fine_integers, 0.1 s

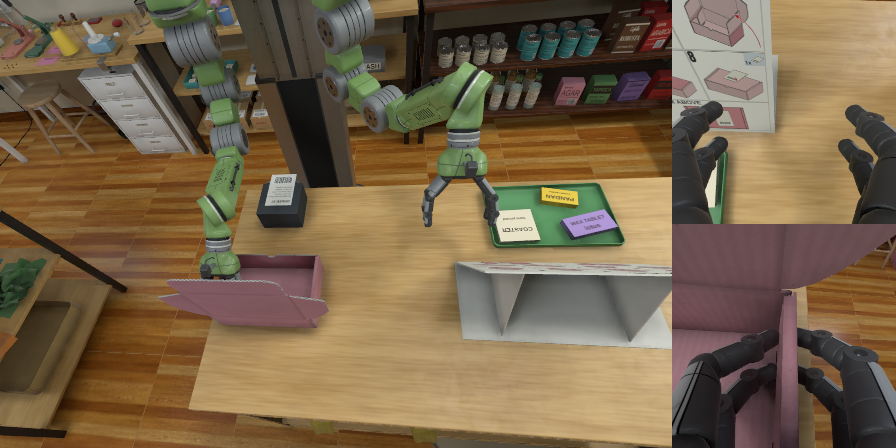R 673 -133 30, 72 -8 -69, 1 -99 12, 6, tips 18 -10 143, 18 12 144, -18 8 143, -18 -13 145. L 533 435 193, 57 -1 -82, -2 -100 0, 110, tips 18 63 147, 18 -63 147, -18 -63 146, -18 63 147. Base. Camera 957 287 829, -54 -15 -83, -5 99 -14
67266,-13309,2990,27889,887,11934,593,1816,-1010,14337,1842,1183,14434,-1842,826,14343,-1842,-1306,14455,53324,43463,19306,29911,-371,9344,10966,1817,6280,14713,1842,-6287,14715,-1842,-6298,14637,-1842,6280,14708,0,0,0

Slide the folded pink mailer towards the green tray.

67270,-13537,2641,27795,911,12024,0,1819,-795,14246,1842,183,14134,-1842,249,14090,-1842,-199,14041,53372,43175,19360,29936,-385,9349,11001,1822,6237,14705,1842,-6320,14709,-1842,-6226,14701,-1842,6318,14699,-874,1628,-3
